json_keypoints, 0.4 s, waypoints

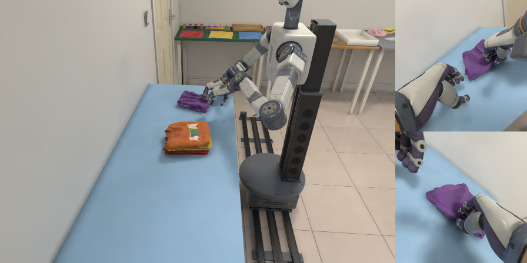R 458 -14 25, 22 12 -97, 97 12 23, 0, tips 16 43 122, 21 58 125, 4 57 124, -13 53 122, -27 55 109. L 410 138 89, 13 -18 -97, -96 23 -17, 40, tips 15 -19 124, 21 -74 126, 4 -74 125, -12 -75 122, -28 -77 109. Base. Camera 428 1546 816, 5 -83 -55, -100 -7 1
{"right": {"points": [431.7, -28.1, 141.4, 448.0, -14.8, 22.8, 467.3, -12.5, 27.4], "thumb": [16.0, 42.8, 122.2], "index": [21.1, 57.9, 125.0], "middle": [3.6, 56.9, 124.1], "ring": [-12.6, 53.4, 122.0], "little": [-27.2, 55.2, 109.4]}, "left": {"points": [393.4, 159.5, 205.8, 380.8, 145.1, 83.6, 438.3, 131.2, 94.0], "thumb": [15.0, -19.2, 124.3], "index": [20.9, -74.4, 125.5], "middle": [4.2, -74.2, 125.3], "ring": [-12.4, -74.9, 122.0], "little": [-27.7, -77.2, 109.5]}, "base": [0.0, 0.0, 0.000]}

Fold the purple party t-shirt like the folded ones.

{"right": {"points": [428.3, -27.8, 141.6, 443.6, -15.5, 22.8, 463.0, -13.1, 27.2], "thumb": [16.0, 49.4, 120.0], "index": [20.7, 51.3, 122.8], "middle": [3.8, 55.2, 123.4], "ring": [-12.6, 53.1, 121.9], "little": [-27.0, 55.2, 109.4]}, "left": {"points": [393.3, 159.3, 205.5, 380.8, 144.9, 83.3, 438.1, 131.0, 93.7], "thumb": [14.8, -18.8, 124.3], "index": [20.9, -74.3, 125.5], "middle": [4.1, -74.2, 125.3], "ring": [-12.5, -75.6, 121.9], "little": [-27.6, -77.0, 109.5]}}
